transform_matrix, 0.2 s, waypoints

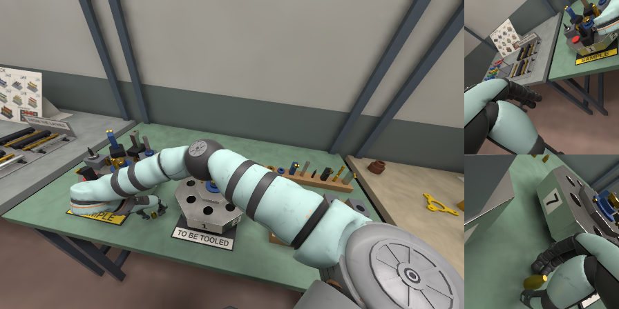R 509 -36 866, 0 0 -100, -5 -100 0, 25, tips 13 21 104, 20 58 105, 6 58 105. L 270 330 1201, 0 0 -100, -100 0 0, 81, tips 13 10 103, 18 -89 104, 3 -90 105. Base. Head -36 31. Camera 140 -50 1369, 62 -50 -61, -58 -81 8
right matrix: 0.999 -0.052 -0.002 0.509 -0.052 -0.999 -0.003 -0.036 -0.002 0.003 -1.000 0.866; gripper: 0.025; thumb: 0.013 0.021 0.104; index: 0.020 0.058 0.105; middle: 0.006 0.058 0.105
left matrix: 0.001 -1.000 -0.002 0.270 -1.000 -0.001 0.000 0.330 0.000 0.002 -1.000 1.201; gripper: 0.081; thumb: 0.013 0.010 0.103; index: 0.018 -0.089 0.104; middle: 0.003 -0.090 0.105
base: 0.000 0.000 0.000
head: -0.623 0.543

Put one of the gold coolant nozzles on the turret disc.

right matrix: 0.999 -0.052 -0.002 0.509 -0.052 -0.999 -0.003 -0.036 -0.001 0.003 -1.000 0.866; gripper: 0.017; thumb: 0.013 0.025 0.104; index: 0.020 0.053 0.105; middle: 0.006 0.054 0.105
left matrix: 0.001 -1.000 -0.003 0.270 -1.000 -0.001 0.000 0.330 0.000 0.003 -1.000 1.201
